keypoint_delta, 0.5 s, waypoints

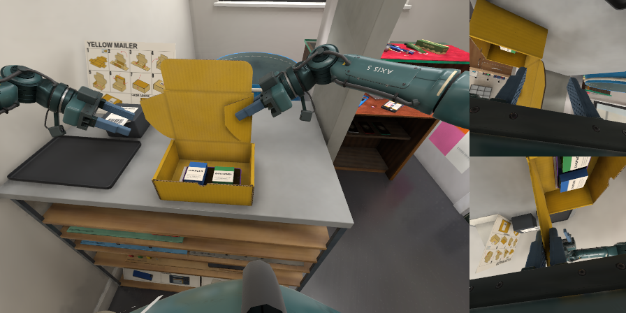R 16 274 453, -82 57 4, -6 -1 -100, 8. L -285 308 462, 80 58 17, -21 1 98, 64. Base. Head 6 43. Camera 1300, 0 68 73, 100 0 0

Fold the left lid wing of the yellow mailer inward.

R499501500501500495502500509 L556525561504500493496501491 B500500500 E500500
